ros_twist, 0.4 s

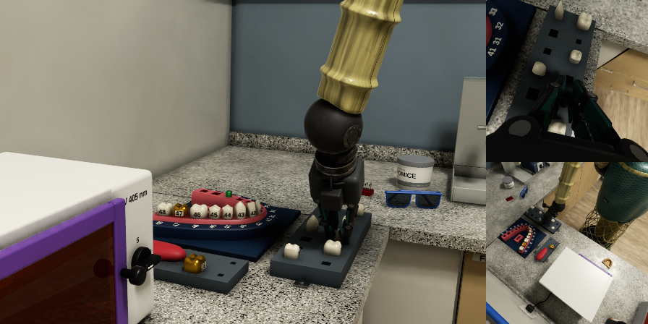R 607 -196 57, 19 -47 -86, -93 -37 0, 16. Base. Camera 117 578 380, 67 -71 -23, -72 -69 2

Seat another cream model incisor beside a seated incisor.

twist: {linear: {x: 0.000, y: 0.000, z: 0.019}, angular: {x: 0.00, y: 0.00, z: 0.00}}
gripper: {position: 0.000}
cmd_vel: {linear: {x: 0.000, y: 0.000}, angular: {z: 0.000}}
